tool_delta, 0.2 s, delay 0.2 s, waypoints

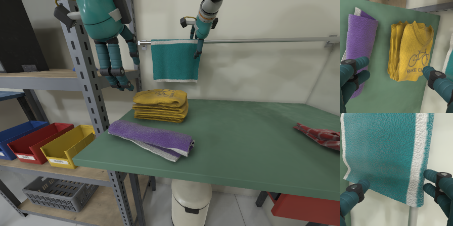R 115 -67 604, -4 50 87, -4 -87 49, 80, tips 0 -49 146, 12 48 147, -12 49 147. L -98 21 306, 10 82 57, 12 -57 81, 79, tips 0 48 146, 12 -48 146, -12 -48 147. Base. Head 0 24. Camera 1073, 0 41 91, 100 0 0

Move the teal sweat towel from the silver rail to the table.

R480499499501499500499t500500500i500499500m500498500 L500501500500501500501t500500500i500499500m500500500 B500500500
